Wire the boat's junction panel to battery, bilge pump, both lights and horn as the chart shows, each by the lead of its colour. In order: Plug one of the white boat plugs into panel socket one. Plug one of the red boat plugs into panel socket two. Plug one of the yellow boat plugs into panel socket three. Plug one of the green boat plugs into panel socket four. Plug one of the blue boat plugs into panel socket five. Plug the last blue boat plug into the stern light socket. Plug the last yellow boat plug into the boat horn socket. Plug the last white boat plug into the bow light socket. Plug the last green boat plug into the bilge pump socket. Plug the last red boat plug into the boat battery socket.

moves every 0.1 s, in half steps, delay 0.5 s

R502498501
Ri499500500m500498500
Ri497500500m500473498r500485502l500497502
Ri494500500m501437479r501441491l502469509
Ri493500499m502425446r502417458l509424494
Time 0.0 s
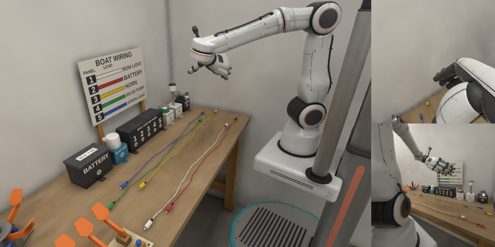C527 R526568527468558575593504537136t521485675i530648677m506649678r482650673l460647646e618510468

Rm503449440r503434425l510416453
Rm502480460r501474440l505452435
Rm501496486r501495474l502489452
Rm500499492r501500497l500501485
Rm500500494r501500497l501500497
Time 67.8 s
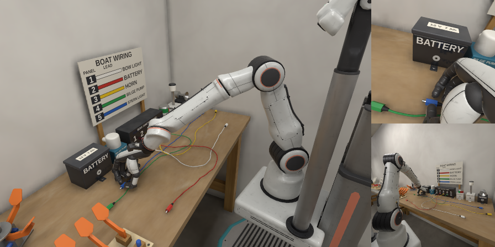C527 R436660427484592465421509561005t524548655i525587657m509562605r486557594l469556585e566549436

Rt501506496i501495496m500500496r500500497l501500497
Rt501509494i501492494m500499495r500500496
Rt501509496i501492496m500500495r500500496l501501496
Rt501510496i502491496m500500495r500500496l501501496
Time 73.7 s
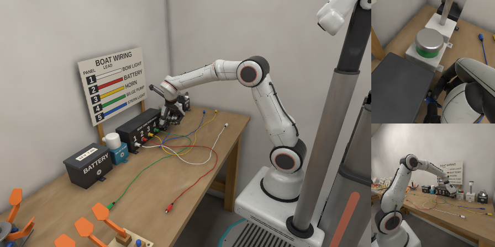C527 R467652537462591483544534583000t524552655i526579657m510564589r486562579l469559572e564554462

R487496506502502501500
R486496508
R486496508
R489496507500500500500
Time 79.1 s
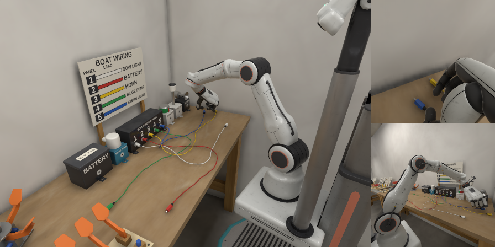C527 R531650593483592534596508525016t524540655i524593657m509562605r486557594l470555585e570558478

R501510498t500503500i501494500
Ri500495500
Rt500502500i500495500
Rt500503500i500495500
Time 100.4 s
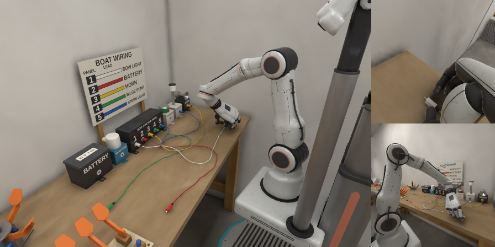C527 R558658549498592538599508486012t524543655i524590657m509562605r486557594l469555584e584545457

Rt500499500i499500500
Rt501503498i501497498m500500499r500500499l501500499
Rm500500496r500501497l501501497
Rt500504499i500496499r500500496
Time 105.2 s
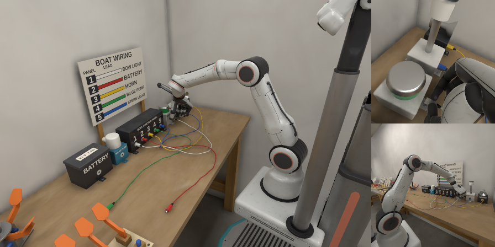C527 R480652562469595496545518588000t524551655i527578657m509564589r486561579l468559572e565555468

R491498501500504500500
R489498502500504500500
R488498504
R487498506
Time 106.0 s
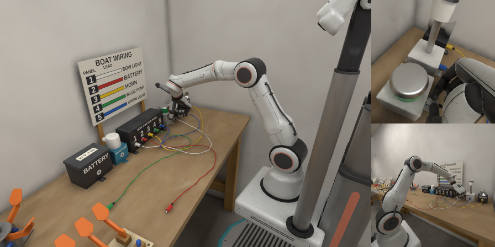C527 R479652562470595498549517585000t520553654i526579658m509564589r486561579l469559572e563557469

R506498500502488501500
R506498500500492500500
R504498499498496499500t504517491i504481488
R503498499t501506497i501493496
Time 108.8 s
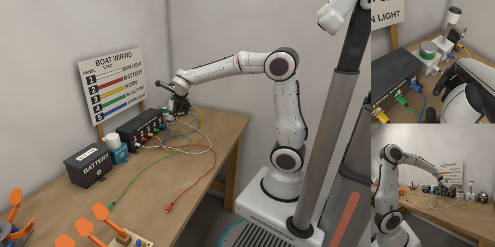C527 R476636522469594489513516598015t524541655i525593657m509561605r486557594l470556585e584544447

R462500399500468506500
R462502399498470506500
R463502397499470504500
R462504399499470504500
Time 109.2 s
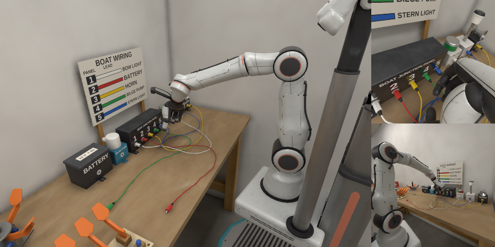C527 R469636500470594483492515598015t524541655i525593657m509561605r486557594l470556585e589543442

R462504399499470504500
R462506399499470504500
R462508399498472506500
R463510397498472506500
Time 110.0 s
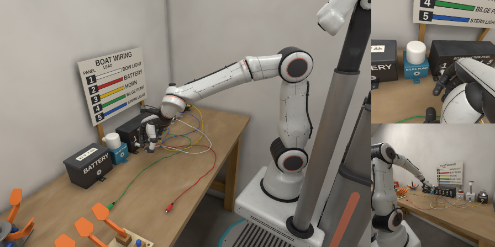C527 R453638455476593473449512585015t524541655i525593657m509561605r486557594l470556585e588543439

R464530406498480506500
R470532419499484504500
R480530439
R487520461
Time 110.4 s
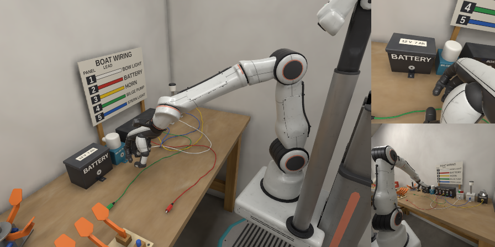C527 R445641433480593469433510573015t524541655i525593657m509561605r486557594l470556585e582544437

hold
R501500498
hold
hold
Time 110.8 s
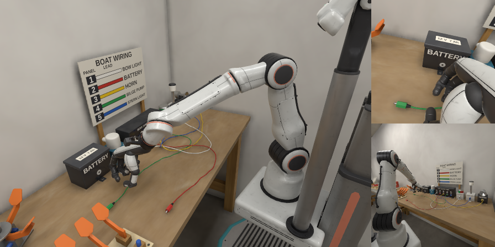C527 R439646415483593467423509564015t524541655i525593657m509561605r486557594l470556585e572546433

R491498488
R480500473497500501500
R473506464497502501500
R473512463
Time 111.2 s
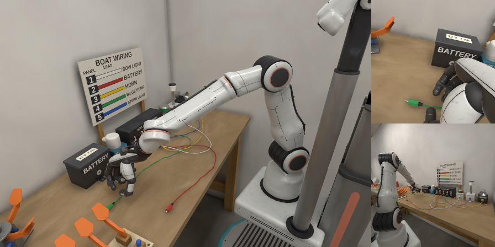C527 R436650408483593466422508562015t524541655i525593657m509561605r486557594l470556585e569548431

R480526473
R491540488t500503500i500497500
R501538498t500505500i500495500
R504526501i500495500
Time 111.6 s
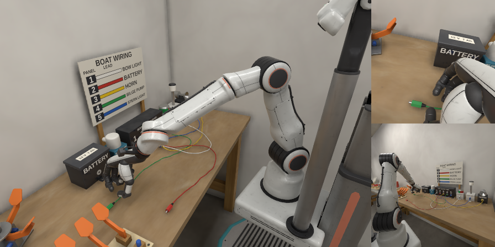C527 R434650405483592465422509562015t524541655i525593657m509561605r486557594l470556585e567548431

R503512503t500503500i500495500
R502502501i501495500
Rt500502500i501495500
Rt500503500i501495500
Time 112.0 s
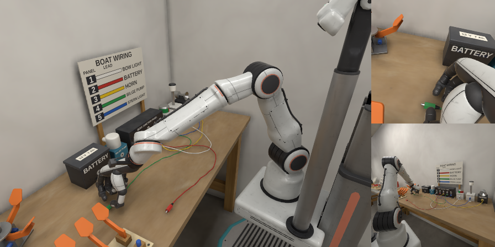C527 R429656399482592465423509563014t524541655i525592657m509561605r486557594l470556585e561552428

Rt500504500i500495500
Rt500504500i500495500
Rt500499500i500499500
Rt501503498i501496497m500500499r500500498l500500499
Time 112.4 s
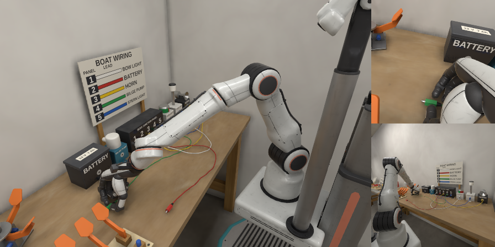C527 R430660400482592465423509563006t524546655i525586657m509561605r486557594l470556585e560552427

Rt501507496i502493495m500500496r500500496l500500496
Rt501510495i502491495m500499495r500500496l501501496
Rm500500495r500500496l501501496
R501496503t500508497i500493498m500500495r500500496l501501496
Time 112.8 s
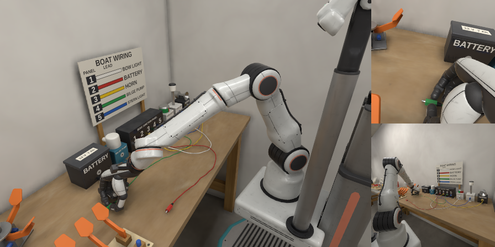C527 R430660399482592465423509563001t524549655i526580657m509561605r486557594l470556585e560552427

R503486503t500505498i500497499m500500495r500500496
R504474506500502500500i500497499m500500496r500501496l500501497
R506454513496512499500m500500496r500501496l500501497
R509440522494522498500m500500496r499501496l500501497
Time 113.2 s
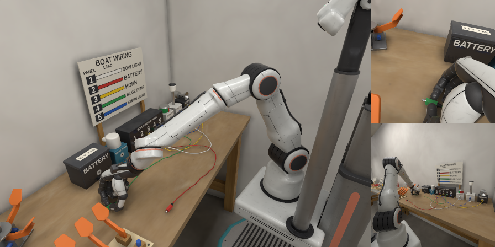C527 R430660399482592465423509563000t525549654i527579655m509561601r486557590l470556581e560552427

R514436533493530495500i501496498m500501496r499501497l500501497
R518444543494534493500t500506498i501495498r499502498
R520456550494536493500t500507497i501494497m500502498r500502498l500501498
R521466554493536495500t500508497i501493497
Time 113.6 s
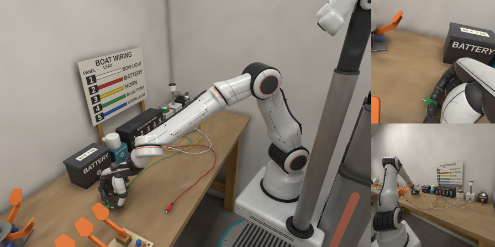C527 R430658400482592465423509563000t525550654i526578656m509561596r486557586l470557577e561552428

R522478557491534495500t501508496i502492496r500502499
R523484560492536493500t501509496i502491495
R521492559494536493500
R519496558494536493500t500511496i501489495
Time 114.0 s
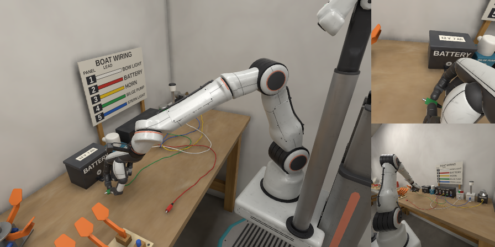C527 R432645407477591465438514577000t525550654i526579656m509562590r486558581l469559573e566549429

R521500559494536493500
R519502558494536493500
R519504558492536493500
R519506558492536493500
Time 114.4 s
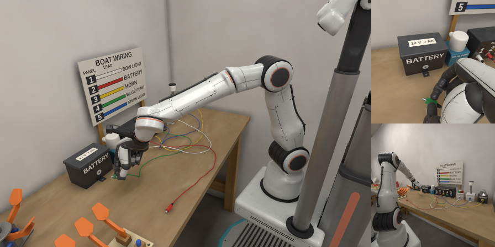C527 R435640417471589466458520589000t525551654i526579657m509563589r486560580l469560572e570547432

R516508561493536495500
R513512562493536495500
R509520563494536493500
R505526562494536493500
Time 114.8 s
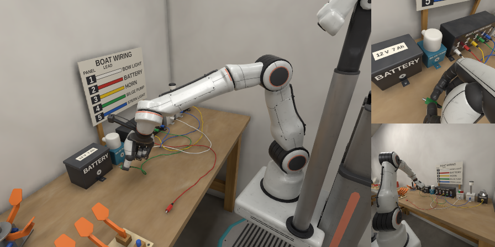C527 R439639431465589470488527595000t525551655i526578657m509563589r486561580l469560572e570547433

R495536560493534495500
R488540557493532495500
R482534544495520496500
R480524531499510497500
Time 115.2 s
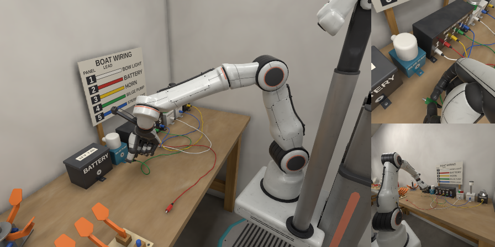C527 R442640443461588474512533594000t525551655i526578657m509563589r486561580l469560572e567548435

R490512516
R499502504
Rt500509496i502491495
Rt500505497i502494496m500501499r499501499
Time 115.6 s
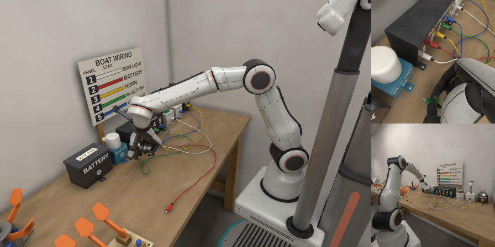C527 R441648458459589480540537584000t525551655i526578657m509563589r486561580l469560572e559552438

R499498502m500501500r499500500
R486498508t500509495i501490494m500500501l501500501
R473500516t500511495i501489494
R469502521t501513494i503488493
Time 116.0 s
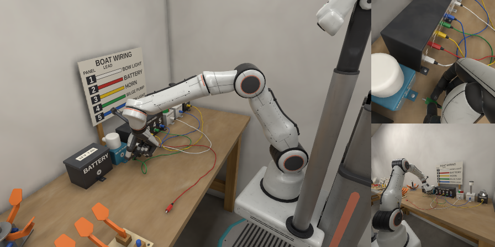C527 R438652462459589481544537582000t525551655i526578657m509563589r486561580l469560572e554555440

R473498520t501515493i503485492
R483496513t501517492i503483490m500500499
R489498507t502519490i503481488
R494498504r500501499l500500499
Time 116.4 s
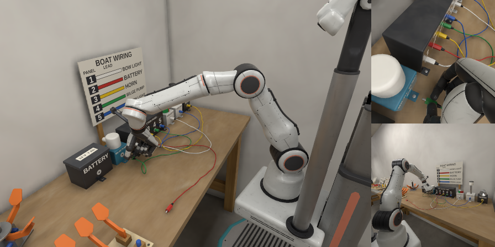C527 R437652463459589481544537582000t525551655i526578657m509564589r485561580l469560572e553556440

R497496503t501514493i502485491m500501498r500501498
R499496504499502502500t502513494i503486492m500501499
R497496503t502515492i502484490
Rt503518490i501482488m500500501
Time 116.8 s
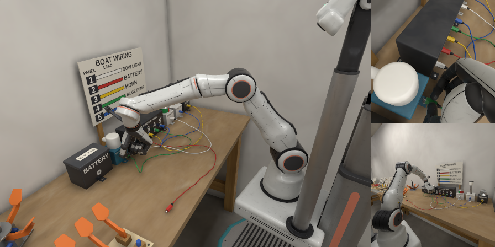C527 R431652466459589481544537582000t525551655i527578657m509564590r485561580l469560573e547560441

R497492501t503520489i501480487
R499494504500502500500t504522488i504478485r500500501
R497496503500504500500t504524487i505477484
R494494504502506501500
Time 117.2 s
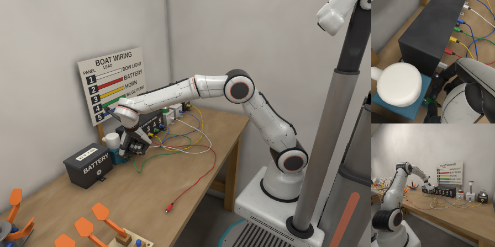C527 R430653467459589481544538581000t524551655i529578658m509565588r485561579l468560572e546561442

R493496506502506501500t505523487
R490496509
R488496510
R487496512499500502500
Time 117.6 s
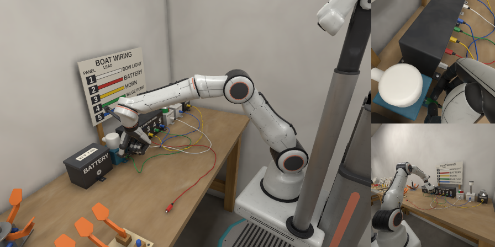C527 R429652467459589481545538581000t523551654i527578657m509565588r485561579l468560572e546561442

R490496509
R490494509
hold
hold
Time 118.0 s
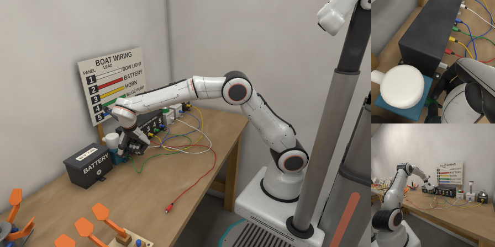C527 R428652467458589483548537579000t523551654i526578657m509565588r486561580l468560572e544562442

hold
R501496504500494500500
R506498500500488500500
R506498500
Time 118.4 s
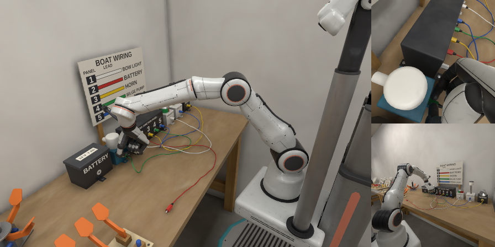C527 R427652468458589483548537579000t522552654i526579657m509565589r486561580l468560572e543563442

Rt504518491i504482489
R502496501500500500500t501506497i501494497
R501498503t499500500i500501500
Rt499499500
Rt500498500i500502500
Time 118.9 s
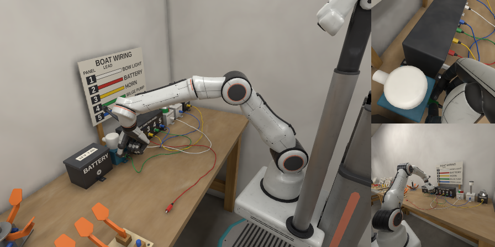C527 R427652468459589481544537581000t522552654i526578657m509565589r486561580l468560572e544562442

Rt500497500i500503500
Rt501494500i500508499m500499503r500499502l500499502
Rt502493500i499508499m500498509r500500505l501496504
Rt502500500i500502500m500497510r500499506l501498505
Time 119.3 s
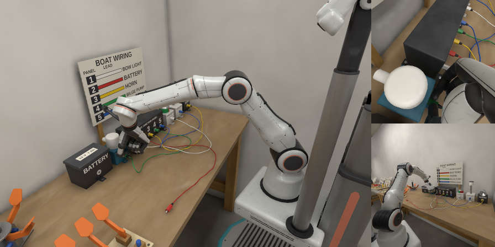C527 R427652468459589481544537582000t522550654i526579657m509565589r486561580l468560572e544562442

R511486498t501498500i499503500m499499510r500499504l501498508
R525472496t500496500i499505500m499500507r500496506
R540450489501494503500t500496500m500500503r500498507l501499505
R552436481504486501500m500500503r500498505
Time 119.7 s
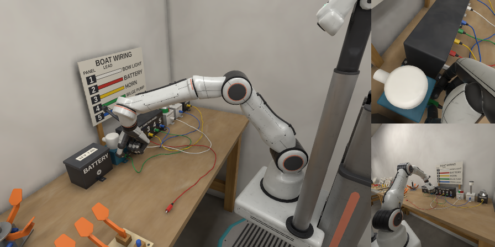C527 R427652468459589481544537582008t522546654i526585657m509564591r486560581l468559573e544562442

R559438466506476502500r500500503l501500502
R561458450508468503500r500500502
R559476443508466503500
R555486443508464503500
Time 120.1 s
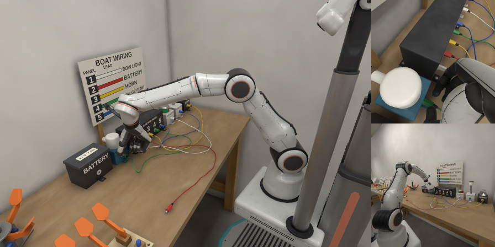C527 R429650467459589481544538582012t524543654i525590657m509562602r486558587l469556581e547560442

R554490445507464505500
R552492445507464505500
R549496448507464505500
R546498449508464503500
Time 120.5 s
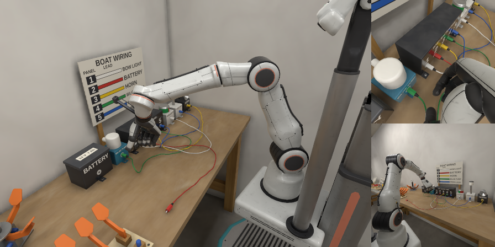C527 R443638458460589477525534591015t524541654i524593657m509562605r486557593l470555584e564550439

R546498449508464503500
R546500449507464505500
R546502449505464504500
R546504449505464504500
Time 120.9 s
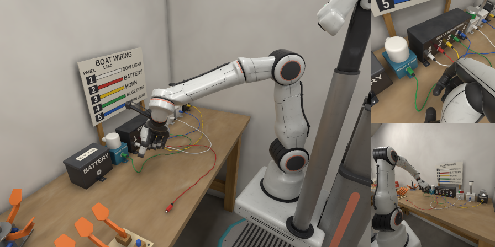C527 R453636447464589472501530595015t524541654i524593657m509562605r486557594l470555584e581544437

R547508447507464505500
R549512448507464505500
R550516446507464505500
R550520444505464504500
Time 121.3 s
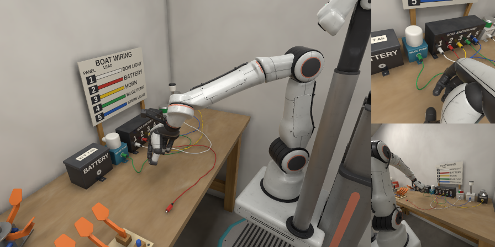C527 R463636436469590469474523594015t524541654i524593657m509562605r486557594l470555584e595542437

R549526441505464504500
R552534438505464504500
R548536445506472502500
R537534458502482501500
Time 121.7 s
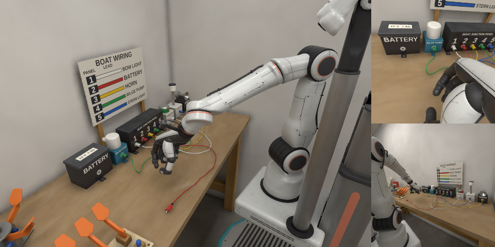C527 R475639422475591466445516582015t524541654i524593657m509562605r486557594l470555584e607542439

R522522476
R509508493498498499500
R503500499
hold
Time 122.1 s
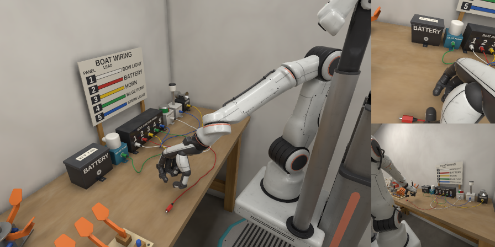C527 R486646409481592466425509566015t524541654i524593657m509562605r486557594l470555584e615543442

hold
hold
hold
R499500504
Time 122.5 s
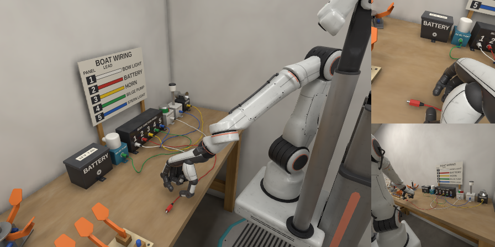C527 R490649405483592466422508562015t524541654i524593657m509562605r486557594l470555584e617543444

hold
hold
R501498498
R493500489
R483502477
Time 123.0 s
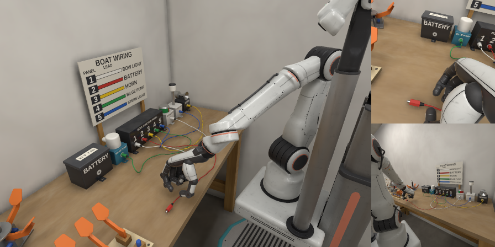C527 R490649404483592465422509562015t524541654i524593657m509562605r486557594l470555584e617543444

R474506467
R473514464
R483530477
R496540494t500503500i500497500
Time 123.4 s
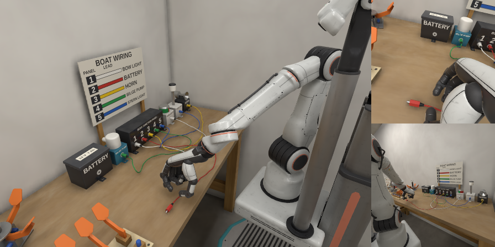C527 R490650405483592465422509562015t524541654i524593657m509562605r486557594l470555584e616543444

R502536501t501505500i501495500
R503526503i501495500
R501512503i500494499
Rt500502500i500495500
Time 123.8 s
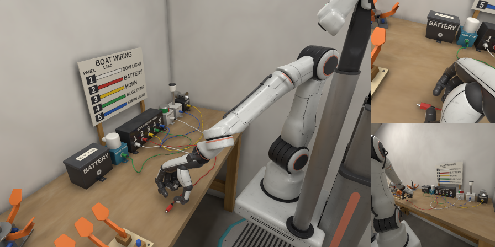C527 R485651398483592466422509562015t524541654i524593657m509562605r486557594l470555584e608542441

R502500501500502500500t500502500i501495500
Rt500503500i501495500
Rt500503500i501495500
Rt500504500i500495500
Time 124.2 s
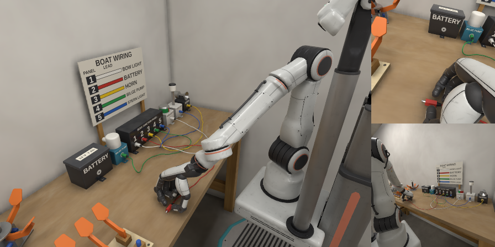C527 R484659397483592465422509562009t524545654i525589657m509562605r486557594l470555584e603542439

Rt500504500i499500500
Rt500502498i500497498m500500499r500500499
Rt500502498m500500497r500501497l500501498
Rt500503498i501494498m500500496r500500496l501501497
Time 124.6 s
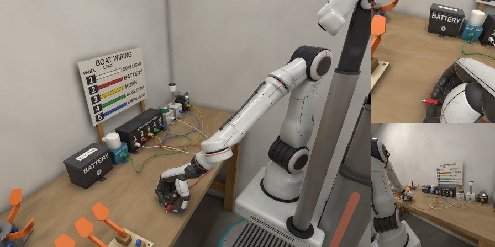C527 R484660397483592465422509562003t525547655i526582657m509562605r486557594l470555584e602542438

Rt500504499m500500496r500500496l501501496
R501496503t501505498m500500496r500500496l501501497
R499486502t501506498i501495498m500500496r500501496l500500497
R496472505500502500500t501507497i501494497m500500496r500501496l500501497
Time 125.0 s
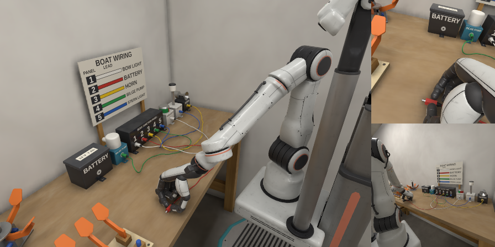C527 R484660397483592465422509562000t525550655i526581657m509562605r486557594l470555584e602542438

R488454509498510499500m500500496r500501496l500501497
R480440514495522496500t500505498i501495498m500500496r500501496l500501497
R470438519493530495500t500506498m500500496r500501496l500501497
R461442524491534495500t500507497i501494497m500501496l500501497
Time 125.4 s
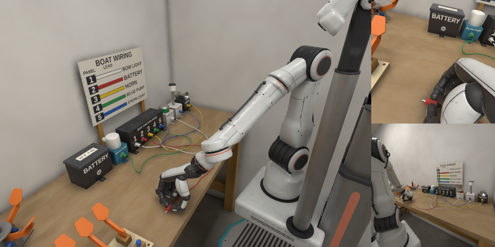C527 R484659397483592465422509562000t525549655i526578656m509562600r486557589l470557580e602542438

R453456530491536495500t500508497i501493496r499502498
R445466533493538495500t501509496i502492495m500502498r499502498
R445480533493536495500t501510496i502491495
R446488531493536495500t501511495i502490494
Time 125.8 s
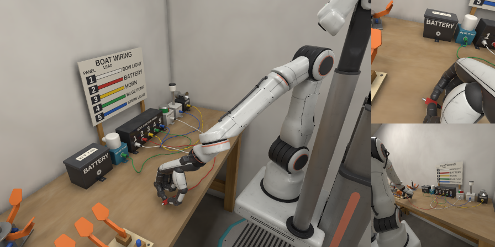C527 R482652398481592465426510566000t525550654i526578657m509562595r486558584l469558576e605542439

R446494531493536495500m500500499
R446496531493536495500
R448500532492536497500
R446502531492538497500
